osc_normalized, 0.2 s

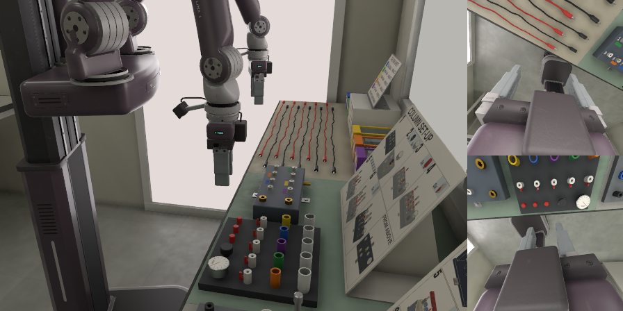R 315 -312 955, 0 1 -100, -17 -98 -1, 42. L 444 219 984, 0 0 -100, 0 -100 0, 94. Base. Camera 294 -1039 1297, 5 92 -38, 100 -6 -1

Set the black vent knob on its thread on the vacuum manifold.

[-0.003, -0.158, -0.214, -0.005, 0.010, -0.057, 0.11, 0.000, 0.000, 0.000, 0.000, 0.000, 0.000, -1.00, 0.000, 0.000, 0.000]
